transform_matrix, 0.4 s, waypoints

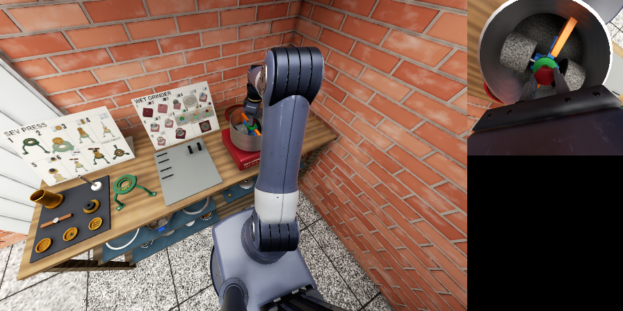R 541 -134 232, 0 1 -100, -80 61 0, 33. Base. Camera 10 132 757, 55 -18 -81, -31 -95 0
matrix: -0.606 -0.795 0.004 0.541 -0.795 0.606 0.006 -0.134 -0.007 0.000 -1.000 0.232; gripper: 0.033
base: 0.000 0.000 0.000

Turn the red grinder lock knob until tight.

matrix: -0.405 -0.914 0.004 0.542 -0.914 0.405 0.007 -0.134 -0.008 0.000 -1.000 0.231; gripper: 0.000
